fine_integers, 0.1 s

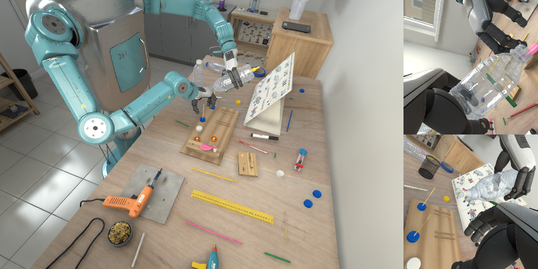R 474 -12 930, 8 17 -98, 58 80 18, 46, tips 15 16 125, 24 77 125, 6 77 125. L 581 113 1008, 54 -2 -84, -24 96 -17, 24, tips 21 -27 123, 22 -67 125, 3 -65 125. Base. Camera 666 -668 1471, -19 67 -72, 94 34 7
47384,-1220,92985,9565,29578,2873,4587,1525,1646,12462,2373,7726,12530,620,7738,12531,58109,11284,100833,-3728,25549,-1309,2426,2097,-2661,12335,2162,-6717,12516,294,-6455,12453,0,0,0

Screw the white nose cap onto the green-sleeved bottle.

46910,-409,90670,10797,29349,1951,4559,1521,1699,12462,2372,7791,12549,618,7749,12529,58611,12049,100856,-5429,26285,-1790,887,2244,-3671,12133,2035,-5624,12277,291,-6412,12429,-1,4,0
